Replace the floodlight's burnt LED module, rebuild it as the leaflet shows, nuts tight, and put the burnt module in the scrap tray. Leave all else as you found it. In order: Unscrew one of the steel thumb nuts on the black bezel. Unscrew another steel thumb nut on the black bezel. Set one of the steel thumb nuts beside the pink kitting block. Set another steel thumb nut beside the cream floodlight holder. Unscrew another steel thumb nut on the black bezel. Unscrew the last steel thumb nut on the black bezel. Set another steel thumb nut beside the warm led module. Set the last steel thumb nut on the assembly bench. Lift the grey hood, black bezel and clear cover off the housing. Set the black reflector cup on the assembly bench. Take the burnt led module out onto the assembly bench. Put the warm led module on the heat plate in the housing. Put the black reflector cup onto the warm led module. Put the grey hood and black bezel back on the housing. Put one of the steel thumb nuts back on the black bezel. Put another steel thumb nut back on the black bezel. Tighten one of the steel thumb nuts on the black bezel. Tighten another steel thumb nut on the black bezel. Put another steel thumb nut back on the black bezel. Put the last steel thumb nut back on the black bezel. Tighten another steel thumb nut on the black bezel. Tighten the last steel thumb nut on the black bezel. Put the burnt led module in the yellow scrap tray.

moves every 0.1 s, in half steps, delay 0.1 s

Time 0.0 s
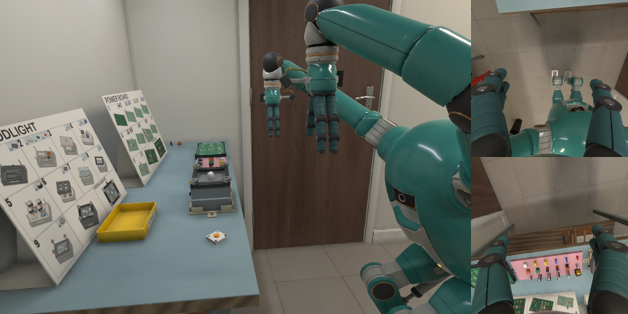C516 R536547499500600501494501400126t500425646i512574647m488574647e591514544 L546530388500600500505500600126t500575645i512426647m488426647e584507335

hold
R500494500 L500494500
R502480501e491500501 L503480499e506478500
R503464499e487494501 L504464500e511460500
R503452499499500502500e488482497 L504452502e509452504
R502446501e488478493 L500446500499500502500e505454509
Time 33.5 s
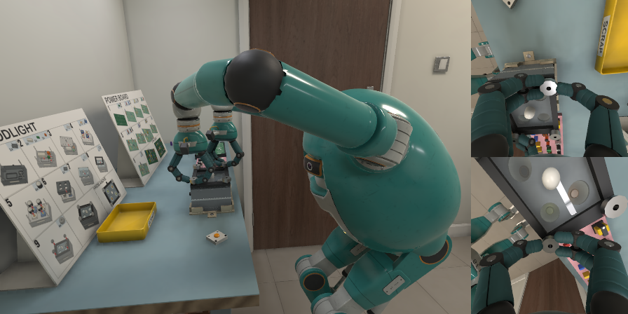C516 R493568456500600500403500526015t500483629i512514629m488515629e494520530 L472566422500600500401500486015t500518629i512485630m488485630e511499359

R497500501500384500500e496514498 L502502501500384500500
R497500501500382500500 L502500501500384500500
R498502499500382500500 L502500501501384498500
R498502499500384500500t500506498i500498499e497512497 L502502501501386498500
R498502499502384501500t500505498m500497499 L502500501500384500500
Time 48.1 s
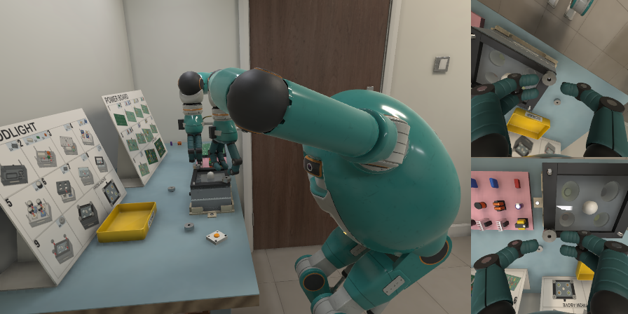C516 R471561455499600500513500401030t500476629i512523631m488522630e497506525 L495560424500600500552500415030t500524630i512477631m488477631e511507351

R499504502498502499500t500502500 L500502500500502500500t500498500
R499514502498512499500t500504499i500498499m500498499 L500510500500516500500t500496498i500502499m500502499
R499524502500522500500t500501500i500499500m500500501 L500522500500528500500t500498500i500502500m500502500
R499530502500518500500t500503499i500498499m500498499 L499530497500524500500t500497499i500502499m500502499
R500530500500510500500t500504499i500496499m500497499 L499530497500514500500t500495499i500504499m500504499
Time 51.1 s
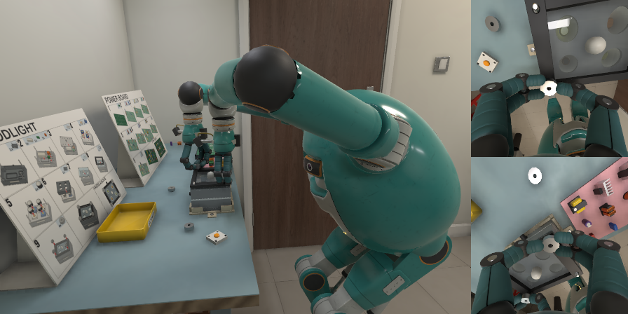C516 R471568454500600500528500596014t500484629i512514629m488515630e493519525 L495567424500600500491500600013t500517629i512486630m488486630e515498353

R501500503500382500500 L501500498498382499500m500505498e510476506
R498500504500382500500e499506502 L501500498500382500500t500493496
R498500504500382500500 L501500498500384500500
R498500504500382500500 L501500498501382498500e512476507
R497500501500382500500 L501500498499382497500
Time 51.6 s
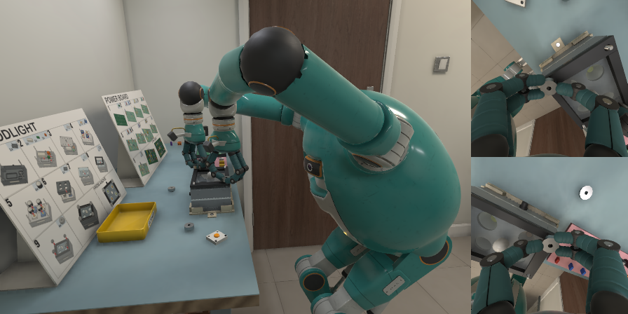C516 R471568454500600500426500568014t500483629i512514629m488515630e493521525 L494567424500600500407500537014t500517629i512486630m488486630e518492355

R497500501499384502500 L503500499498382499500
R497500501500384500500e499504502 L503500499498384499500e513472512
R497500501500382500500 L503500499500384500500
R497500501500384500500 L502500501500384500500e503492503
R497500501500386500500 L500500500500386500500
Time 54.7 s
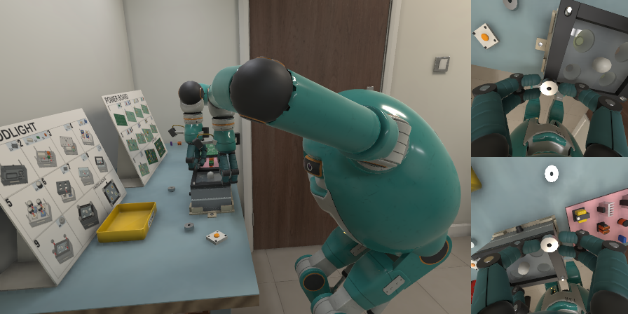C516 R471568455500600500539500592024t500479629i512520631m488520630e493518525 L494567424500600500496500600024t500521629i512480630m488480631e512505351

R500500500498618499500 L500500500499614502500
R500500500500618500500 L502498501502616501500
R500498500500616500500e504482500 L502500501500616500500e494516500
R500500500500616500500t500500501 L500502500500614500500
R500500500500618500500 L500500500500614500500
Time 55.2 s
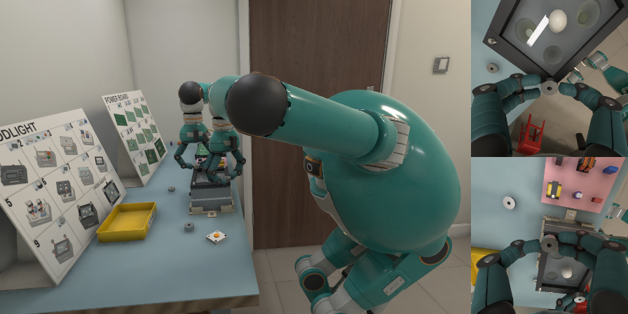C516 R471568455500600500600500507024t500479629i512520631m488520630e494514526 L495567424500600500586500550024t500522629i512480630m488480631e511509351

R500500500500618500500 L500500500502614501500e496514498
R500500500500618500500 L500500500502614501500
R500500500498616499500 L500500500500614500500
R500500500498618499500 L500500500500616500500
R500500500500618500500e505480498 L498500499500614500500e496516498
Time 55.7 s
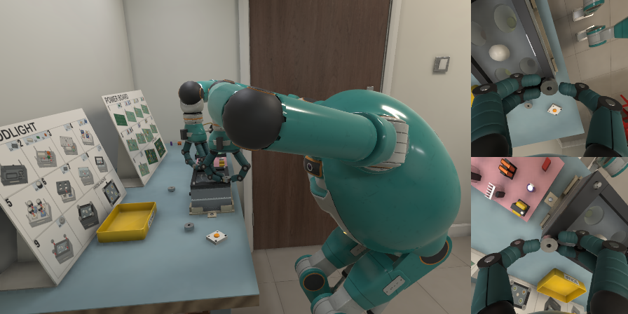C516 R471568455500600500551500414024t500479630i512520631m488520630e495512526 L495567424500600500586500448024t500522629i512480630m488480631e509515351

R500500500500612500500 L500500500500610500500
R500498500500574500500 L500500500500572500500
L500502500500528500500
R500500500500504500500
hold
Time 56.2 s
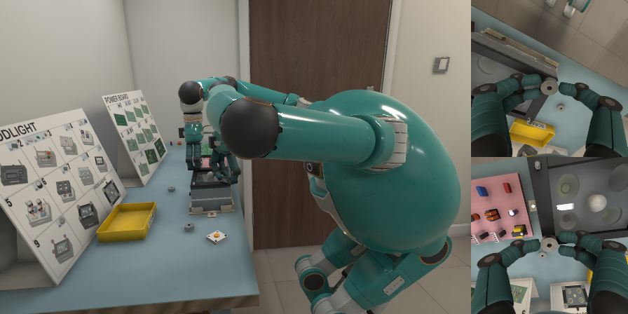C516 R471568455500600500499500400024t500479630i512520631m488520630e496509525 L495567424500600500546500411024t500522629i512480630m488480631e508517351

hold
Rt500504500i500497500m500497501 L500498500500498500500t500496500i500503500m500503500
R500500500500498500500t500505500i500495500m500496501 Lt500495500i500505500m500505500
R500500500500496500500m500495500 L500500500500496500500
R500500500500492500500t500501498i500499499m500500499 L499500502500492500500t500499499i500500499m500500499
R501500498500478500500t500504497i500498498m500498498 L499500502500480500500t500496497i500501498m500502498
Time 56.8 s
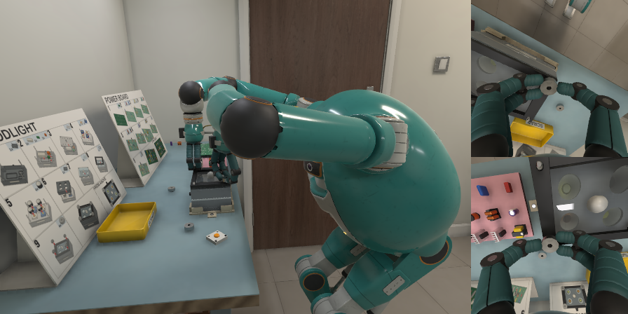C516 R471568455500600500502500400018t500482630i512516631m488516631e496509525 L495567424500600500550500413018t500519630i512484630m488483631e508517351

R501500498500462500500t500507495i500496497m500496497 L499500502500462500500t500493495i500504497m500504497e503490499
R499500497500440500500t500508495i500495497m500495497 L499500502500440500500t500492495m500505497
R499500497500420500500t500510495i500494498m500494497 L499500502500422500500t500491496i500506498m500506498
R499498497500400500500m500494498 L499500502500404500500i500506498e505484498
R501498498500386500500t500509496 L499500502500390500500
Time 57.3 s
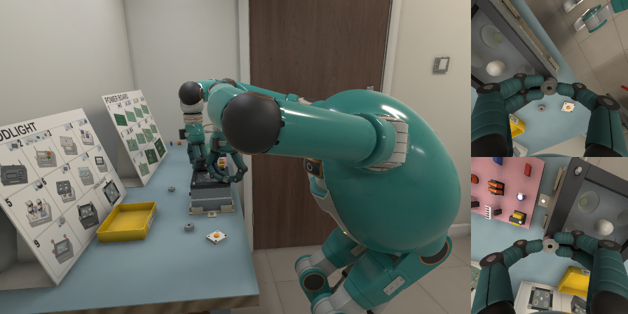C516 R471568455500600500560500420014t500483629i512514629m488515629e495512526 L495567424500600500590500457015t500518629i512485629m488485629e509514351

R501498498500382500500 L499500502500384500500t500491496
R501498498500380500500t500508496m500495498e497508497 L499500502498384499500e506476502
R502500496500380500500t500507497i500497499 L499500502498384499500
R503500497500382500500t500506497m500496499 L499500502500384500500
R503500499502380501500t500505497i500498499m500497499 L497500501501382498500
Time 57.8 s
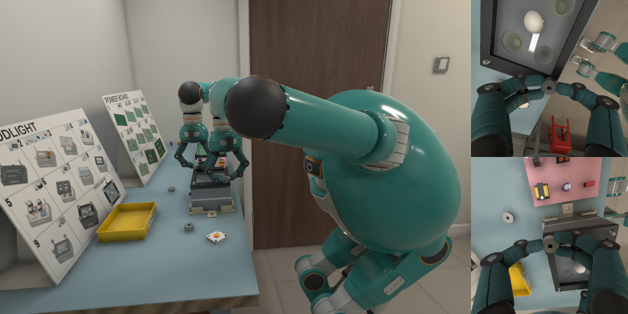C516 R470568455500600500598500517014t500483629i512514629m488515630e494515526 L495567424500600500581501559015t500517629i512484629m488485629e511509351

R503500499502380501500m500498499 L497500501501384498500e506482500
R503500499500380500500t500504498i500499499 L498500499500384500500t500492496i500505498m500504498
R503500499500380500500m500498499e498506499 L498500499500384500500e507480503
R503500499502382501500 L498502499500384500500t500493496
R502500501502382501500 L498502499500384500500e507480505
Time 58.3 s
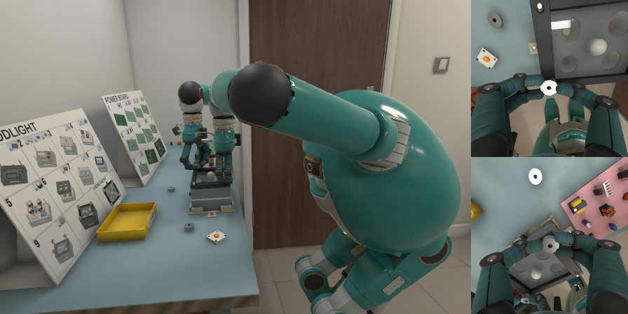C516 R470568454500600500528500596015t500483629i512514629m488516630e493518525 L495567424499600500486500599015t500517629i512484630m488485629e512504351

R502500501500380500500 L498502499501384498500
R502500501500380500500t500506498i500497499m500496499 L498502499501382498500e509478504
R501500503500382500500 L500502500500384500500
R499500502500382500500 L500500500498384499500
R499500502502382501500e500504500 L500500500501386498500e508478506
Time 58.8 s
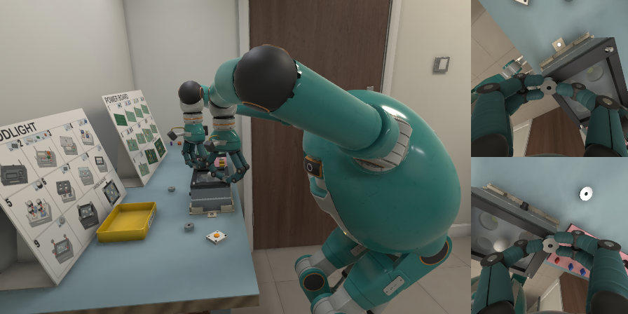C516 R471568454500600500426500568015t500483630i512514629m488516630e493522525 L495567424500600500406500534015t500517629i512484630m488485629e514499353

R499500502502382501500 L500502500500386500500
R499500502500382500500t500505498m500497499 L501502498500386500500
R497502501500382500500t500504498 L502500501500386500500t500491496i500507497m500506498
R497502501500382500500i500498499 L502500501498386499500e511474509
R497500501500382500500m500498499 L502502501498384499500
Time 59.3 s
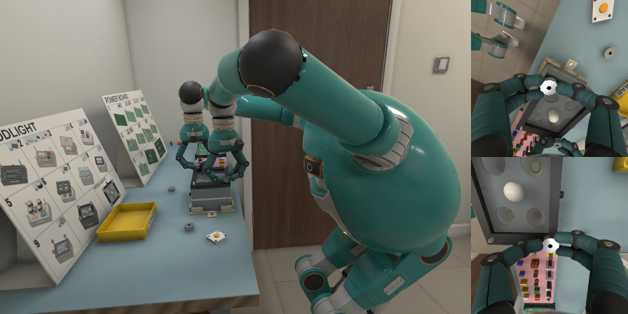C516 R471568454500600500407500464015t500483630i512514629m488516630e492524525 L495567424500600500425500433015t500517629i512484630m488485629e517493355

R497500501500382500500t500504498e500502500 L500502500500384500500
R498502499500390500500 L500502500500394500500
R498502499500432500500 L500502500500434500500
R498502499500476500500 L500502500498476499500t500492496m500505498
hold
